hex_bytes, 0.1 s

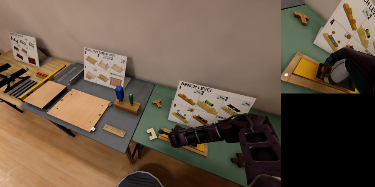R 208 700 256, 0 100 -1, 59 0 81, 20, tips 13 22 104, 20 54 105, 5 55 105, -8 33 51, -18 33 46. Base. Camera 1586, 0 77 64, 100 0 0

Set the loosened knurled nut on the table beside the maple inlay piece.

7FF7FF7F47FE7E7518F137FE8198007FE7F17FF8037EC7FC8017FF7F47FC80D7F4800800800
